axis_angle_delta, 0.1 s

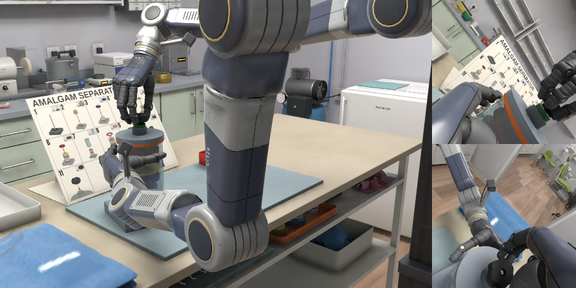R 606 -32 260, -1 0 -100, -27 96 0, 40, tips 15 19 125, 24 74 125, 6 73 126, -10 40 66, -22 39 59. L 600 -16 179, 34 -93 11, -94 -34 0, 96, tips 15 18 120, 21 -110 122, 4 -112 122, -12 -113 118, -28 -110 98. Base. Camera -280 663 515, 65 -70 -28, -73 -68 0

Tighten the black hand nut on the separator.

right position: 0.1 -0.1 0.0; rotation: -0.04 -0.07 -1.00 0.9; gripper: 2.2; thumb: 0.0 0.5 0.0; index: 0.0 -0.5 0.0; middle: 0.0 -0.6 0.0; ring: 0.0 0.0 0.0; little: 0.0 0.0 0.0
left position: 0.0 0.0 0.0; thumb: 0.0 0.0 -0.1; index: 0.0 -0.5 -0.2; middle: 0.0 0.0 0.0; ring: -0.1 0.0 0.0; little: 0.0 -0.1 0.0
base: 0.0 0.0 0.0
